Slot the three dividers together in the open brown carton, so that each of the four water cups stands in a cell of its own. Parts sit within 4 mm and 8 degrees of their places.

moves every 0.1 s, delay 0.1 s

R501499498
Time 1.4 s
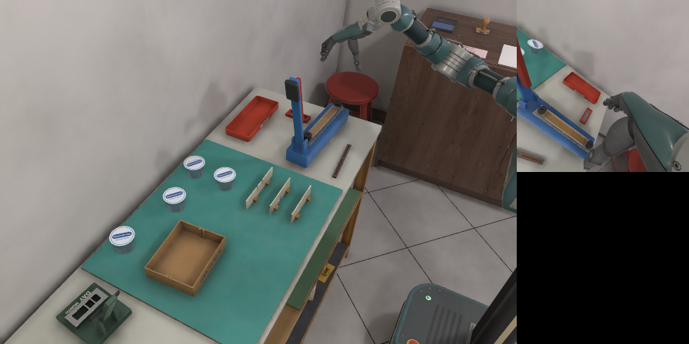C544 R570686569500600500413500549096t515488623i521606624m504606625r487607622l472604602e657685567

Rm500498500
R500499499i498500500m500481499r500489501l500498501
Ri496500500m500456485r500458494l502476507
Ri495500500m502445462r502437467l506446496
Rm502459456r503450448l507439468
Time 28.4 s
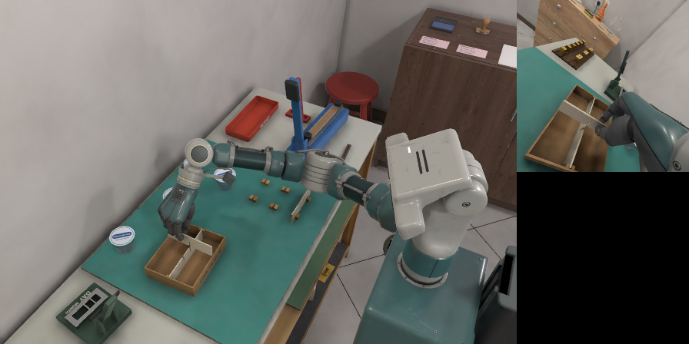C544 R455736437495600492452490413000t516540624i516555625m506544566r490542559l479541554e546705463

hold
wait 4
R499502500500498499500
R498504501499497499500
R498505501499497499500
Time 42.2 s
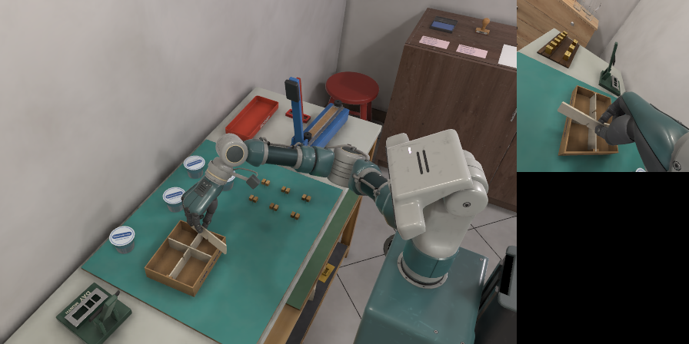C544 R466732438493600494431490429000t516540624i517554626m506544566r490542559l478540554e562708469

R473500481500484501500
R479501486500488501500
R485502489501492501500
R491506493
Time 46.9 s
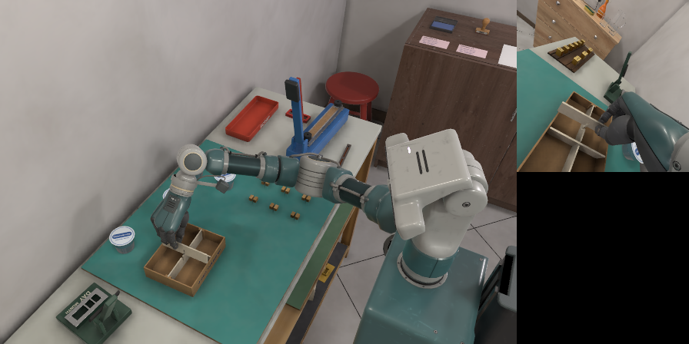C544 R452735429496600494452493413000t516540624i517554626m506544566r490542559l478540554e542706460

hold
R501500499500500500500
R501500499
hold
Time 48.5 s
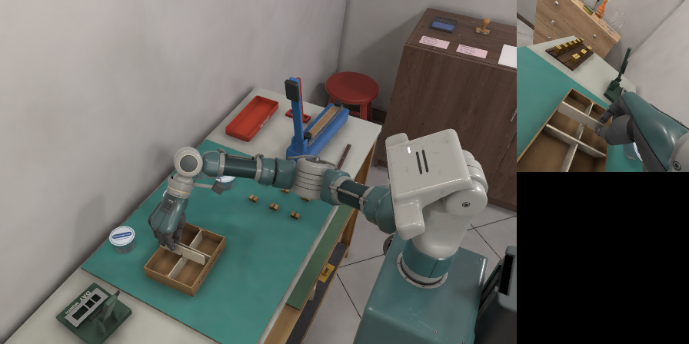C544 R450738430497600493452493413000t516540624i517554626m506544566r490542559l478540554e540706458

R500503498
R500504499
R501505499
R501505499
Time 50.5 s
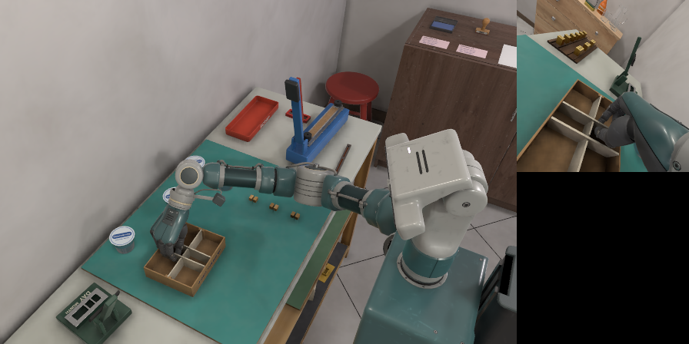C544 R450749430498600493452493413000t516537624i516557626m506544566r490542559l478540554e540711456

Rm500499505r500498503
Rm500499505r500498503l500500502
Rm500500505r500500502
R500497499m500500502r500500502l500500502
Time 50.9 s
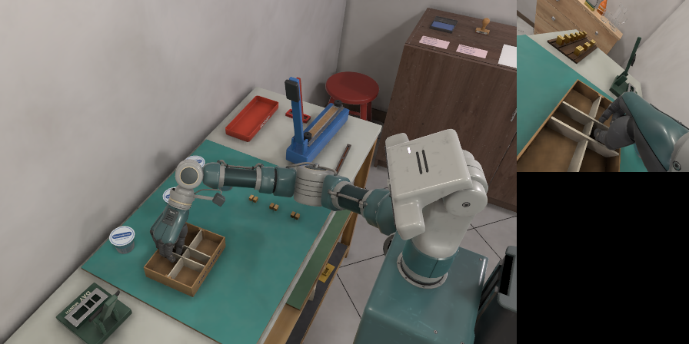C544 R450748430498600493452493413003t515534625i516560625m507543572r490539562l478540556e540711456

R500487499m500500502r500500502
R499476499r500500502
R494469501500503500500l501500501
R488470503500507499500t500497500i500502500r500501501
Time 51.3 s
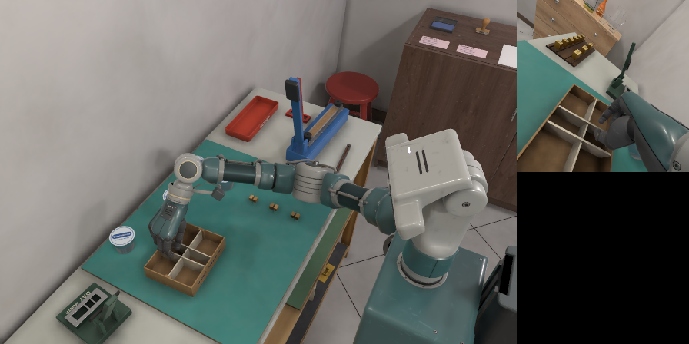C544 R450742430498600493451492413003t515534625i516560625m507543574r490539565l478540558e540709457

R484479504501513499500t500492500i500508500r500501501
R483489504501517499500t500487500i500513500l500499501e496490501
R482496505501519499500t500484500i499517500
R480497507501520499500t500482500i499518500
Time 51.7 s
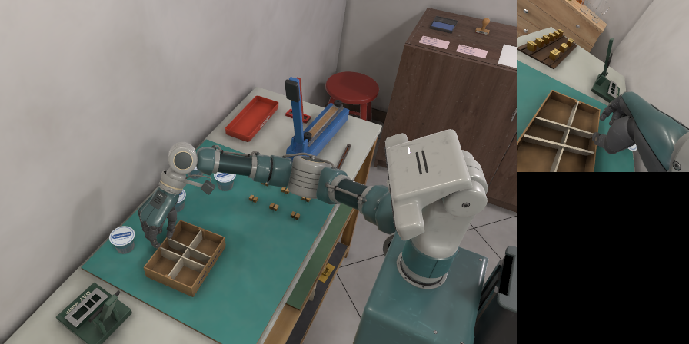C544 R443734432498600494435494424018t515524625i516570626m507543574r490540566l478540559e537704457

R478499506501520499500t500482500i500518500
R478499506502520499500t500484500i500515500
R478500506502519499500
R478499506502519499500
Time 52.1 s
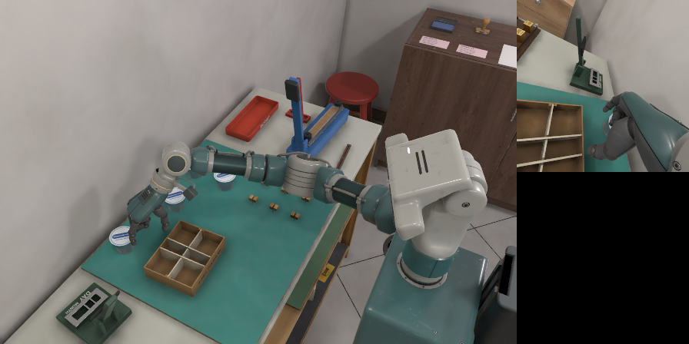C544 R433734436499600496416497446050t515503625i515592626m507543574r490540566l478539560e534701455

R478499507501520500500
R477499506501520500500
R478500507502519499500
R478499506502519499500
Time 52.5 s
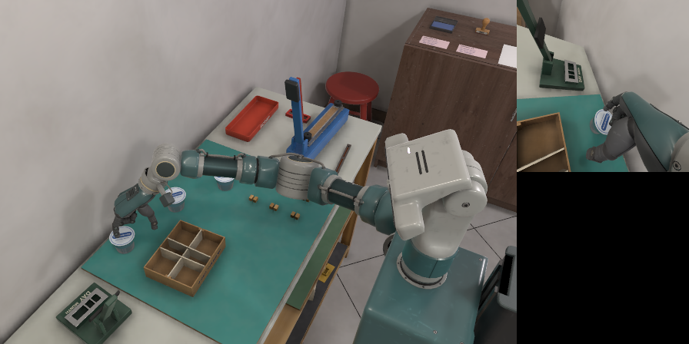C544 R424734439499600498404498472054t515500625i515594626m507543574r490540566l478539560e529698451

R479499506502519499500
R481499505501517500500
R486499504501513500500
R491499502501508500500
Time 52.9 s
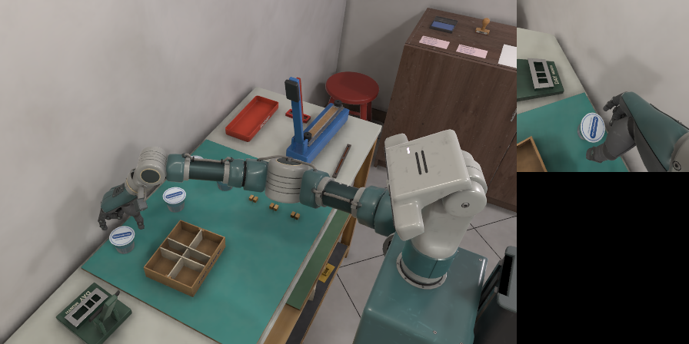C544 R415734442500600499400500498054t515500625i515594626m507543574r490540566l478539560e522694444

R496499500501504500500
hold
hold
R501499499
hold
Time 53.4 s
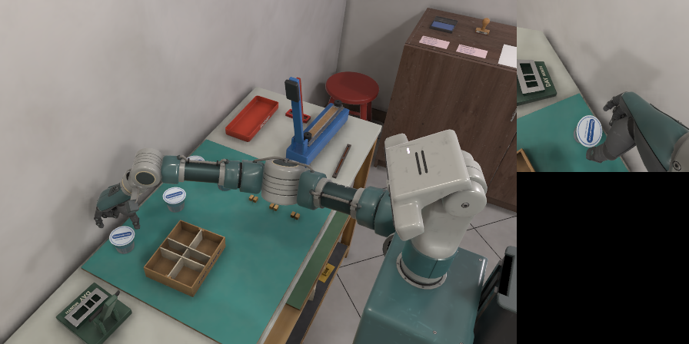C544 R413734443500600500400500503054t515500625i515594626m507543574r490540566l478539560e519693441

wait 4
R502500498
hold
hold
hold
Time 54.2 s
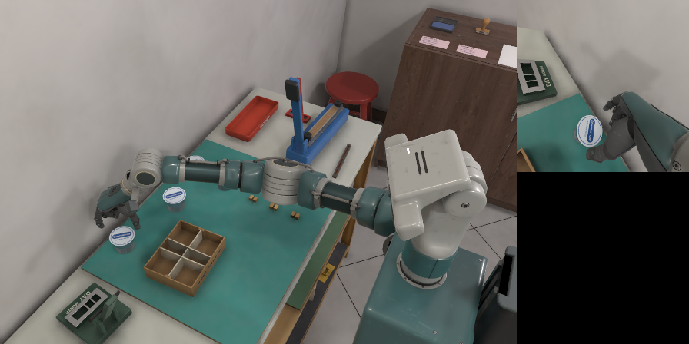C544 R413734443500600500400500503054t515500625i515594626m507543574r490540566l478539560e519693442

hold
Rt500499500i501502500m499500504
Rt500495500i504506500m499502521
Rt500491499i506509499m498523541
Rt500490498i507508499m500555544
Ri505506499m501553528
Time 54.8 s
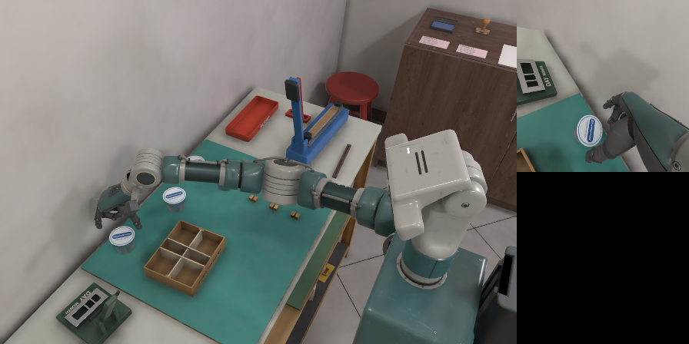C544 R413734443500600500400500503064t515494625i519600625m505547598r490540566l478539560e519693442

Rm502538508
Rm501517500
hold
Rt500502501i500499500m500500499
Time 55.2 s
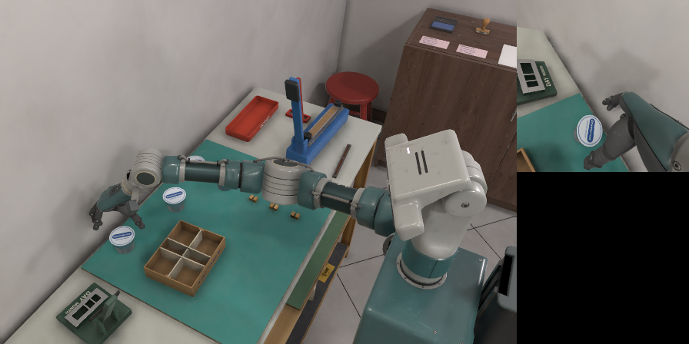C544 R413734443500600500400500503096t515488623i524606624m506603625r490540566l478539560e519693442

R501503498t500511502i500494501m500492500
R501511497t500510502i500489501m500489500
R501518496m500494500
R501520497t500503500m500496500
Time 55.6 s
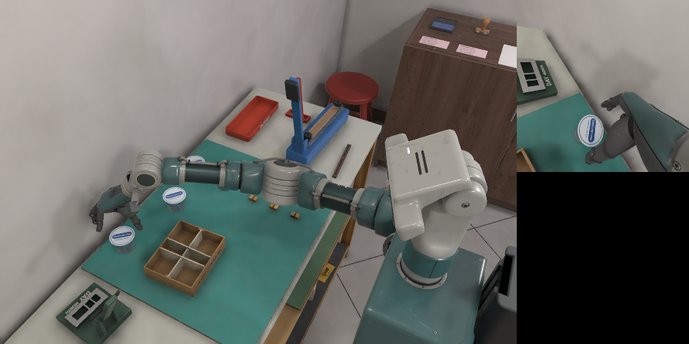C544 R413736443500600500400500503086t515496625i523598627m506598625r490540566l478539560e519694441

R501517498
R501513498t500502500i500501500m500496500r500500499
R501507498t500500499m500499500r500500501
R501503498t500501500i500499500m500499500r500500499
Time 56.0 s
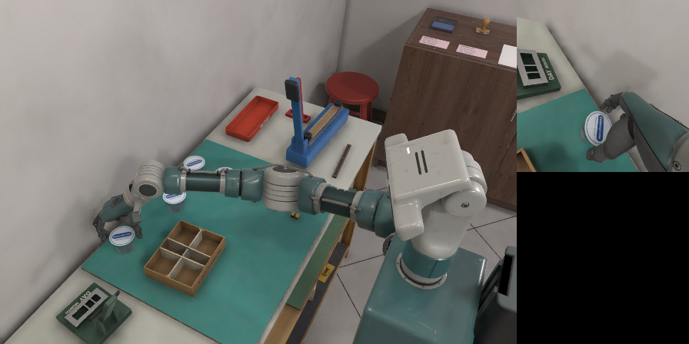C544 R413744442500600500400500503079t515500625i523594626m506593625r490540566l478539560e520697440

Rt500506501i500496500m500497500r500500497l501500498
Rt500501500i500501500m500499500r501500500l501500500
Rt500505500i500497500m500494500r500500501
Rt500508499i500492500m500490500
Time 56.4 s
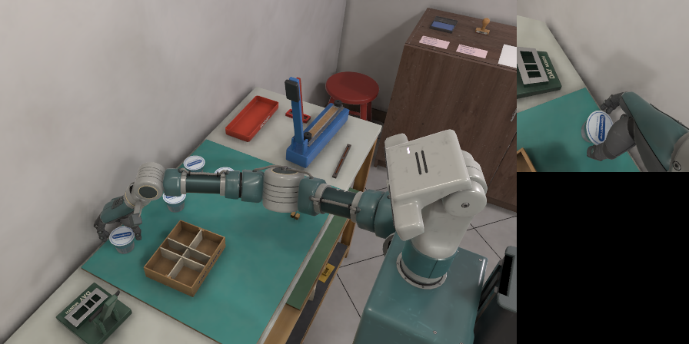C544 R413745442500600500400500503073t515503625i523592626m506591625r490540564l479539558e520698440

Rt500509499i500490499m500488500
Rt500505500i500490500m500495500
Rt500501500i500502500m500499500
Rt500505500i500502500m500499499r500500498l500500499
